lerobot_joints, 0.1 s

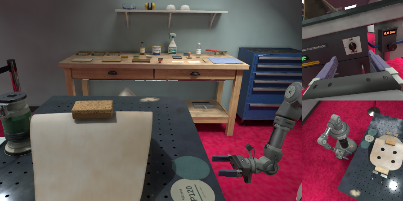R joints 48 90 17 107 92 72 -16, 472 6 735, 71 70 0, 70 -71 -2, 94. Torso joints 106. Camera 116 805 1366, 65 -67 -36, -71 -70 1
{"j1.pos": 48.3, "j2.pos": 90.4, "j3.pos": 17.5, "j4.pos": 106.6, "j5.pos": 92.1, "j6.pos": 72.1, "j7.pos": -15.7, "grip.pos": 100, "t1.pos": 106.1}

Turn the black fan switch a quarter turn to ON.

{"j1.pos": 48.6, "j2.pos": 90.4, "j3.pos": 17.1, "j4.pos": 106.6, "j5.pos": 91.5, "j6.pos": 72.5, "j7.pos": -15.6, "grip.pos": 100, "t1.pos": 106.0}
